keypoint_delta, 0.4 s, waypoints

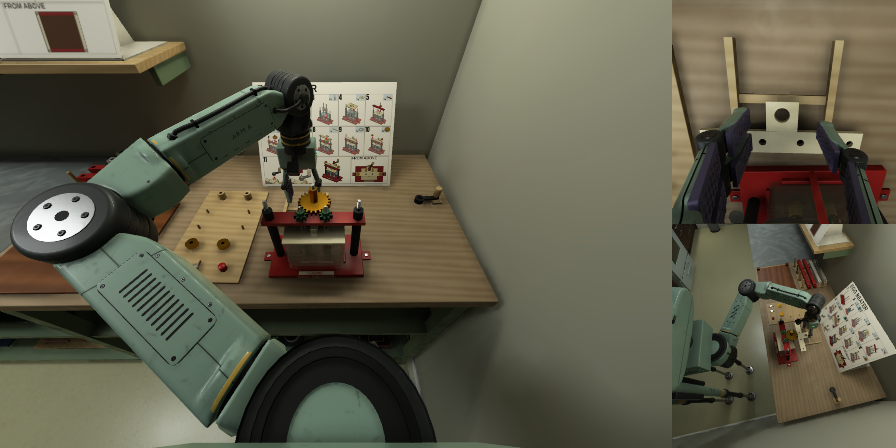R -88 396 468, 0 100 0, 100 0 0, 62. Base. Head 0 48. Camera 474, 0 74 67, 100 0 0

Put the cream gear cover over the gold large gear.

R498549499500499503500499499 B500500500 E500500
